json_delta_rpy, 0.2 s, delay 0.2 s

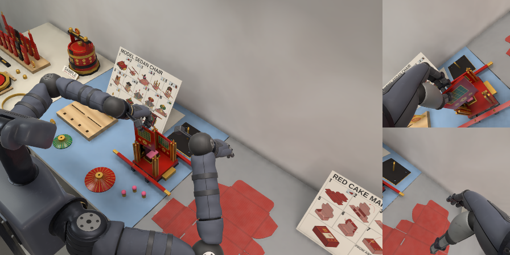R 541 -300 372, 0 0 -100, 100 0 0, 96, tips 15 -12 123, 21 106 124, 4 106 125, -13 107 122, -28 104 102. L 540 36 299, 7 0 -100, -100 4 -7, 1, tips 15 -37 124, 23 -54 125, 5 -51 125, -10 -43 56, -22 -42 51. Camera -124 -687 1353, 55 41 -73, 64 -77 6

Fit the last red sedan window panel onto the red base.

{"left": {"position": {"x": -0.9, "y": -1.0, "z": 0.1}, "rotation": {"roll": 0.0, "pitch": 0.4, "yaw": -1.7}, "grip": 0.00}}
